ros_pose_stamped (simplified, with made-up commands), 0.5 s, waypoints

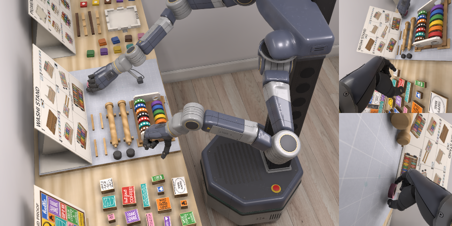R 737 -110 29, 64 -47 -60, 59 81 0, 32, tips 15 14 124, 15 79 125, 7 44 74, -10 40 66, -21 39 59. L 521 369 161, 22 26 -94, -75 66 0, 34, tips 15 -13 124, 15 -80 126, 6 -44 74, -10 -40 66, -21 -39 60. Base. Camera 578 1304 1476, -8 -64 -77, -99 14 -2
right_pose: {position: {x: 0.7369, y: -0.1096, z: 0.0295}, orientation: {x: 0.279, y: 0.851, z: -0.140, w: 0.423}}
right_gripper: {position: 0.0325}
right_thumb: {thumb_x: 0.0148, thumb_y: 0.0141, thumb_z: 0.1241}
right_index: {index_x: 0.0150, index_y: 0.0795, index_z: 0.1253}
right_middle: {middle_x: 0.0067, middle_y: 0.0436, middle_z: 0.0736}
right_ring: {ring_x: -0.0099, ring_y: 0.0400, ring_z: 0.0661}
right_little: {little_x: -0.0213, little_y: 0.0390, little_z: 0.0594}
left_pose: {position: {x: 0.5212, y: 0.3693, z: 0.1614}, orientation: {x: -0.407, y: 0.897, z: 0.072, w: 0.157}}
left_gripper: {position: 0.0339}
left_thumb: {thumb_x: 0.0151, thumb_y: -0.0129, thumb_z: 0.1244}
left_index: {index_x: 0.0148, index_y: -0.0801, index_z: 0.1256}
left_middle: {middle_x: 0.0064, middle_y: -0.0436, middle_z: 0.0739}
left_ring: {ring_x: -0.0096, ring_y: -0.0403, ring_z: 0.0659}
left_little: {little_x: -0.0210, little_y: -0.0387, little_z: 0.0596}
base: {forward: 0.0000, left: 0.0000, turn_left: 0.000}

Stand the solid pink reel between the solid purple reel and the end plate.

right_pose: {position: {x: 0.7364, y: -0.1082, z: 0.0321}, orientation: {x: 0.284, y: 0.852, z: -0.136, w: 0.417}}
right_gripper: {position: 0.0125}
right_thumb: {thumb_x: 0.0153, thumb_y: 0.0174, thumb_z: 0.1241}
right_index: {index_x: 0.0158, index_y: 0.0732, index_z: 0.1254}
right_middle: {middle_x: 0.0067, middle_y: 0.0436, middle_z: 0.0737}
right_ring: {ring_x: -0.0100, ring_y: 0.0400, ring_z: 0.0656}
right_little: {little_x: -0.0207, little_y: 0.0391, little_z: 0.0589}
left_pose: {position: {x: 0.5211, y: 0.3693, z: 0.1614}, orientation: {x: -0.407, y: 0.897, z: 0.073, w: 0.157}}
left_gripper: {position: 0.0337}
left_thumb: {thumb_x: 0.0150, thumb_y: -0.0130, thumb_z: 0.1244}
left_index: {index_x: 0.0152, index_y: -0.0807, index_z: 0.1256}
left_middle: {middle_x: 0.0064, middle_y: -0.0431, middle_z: 0.0737}
left_ring: {ring_x: -0.0096, ring_y: -0.0403, ring_z: 0.0661}
left_little: {little_x: -0.0208, little_y: -0.0387, little_z: 0.0596}
base: {forward: 0.0002, left: 0.0002, turn_left: 0.000}
